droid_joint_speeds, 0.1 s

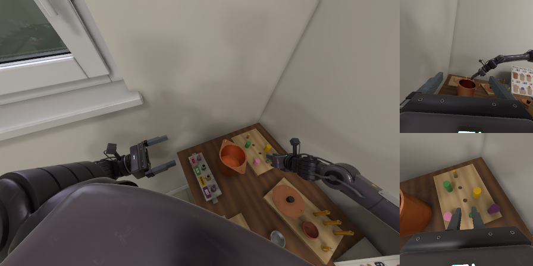R joints 55 60 -81 104 -29 -22 -98, 550 -172 97, 54 33 -77, 52 -85 0, 24. L joints -53 3 49 137 -67 37 -154, 291 229 285, 73 -69 4, -69 -72 11, 110. Torso joints 794. Base. Camera 121 30 697, 55 25 -80, 41 -91 0

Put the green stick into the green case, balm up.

[-0.02, -0.06, -0.02, -0.20, 0.07, 0.12, -0.10, 0.78, 0.00, 0.00, 0.00, 0.00, 0.00, 0.00, 0.00, 0.00, 0.000, 0.000, 0.000, 0.00]
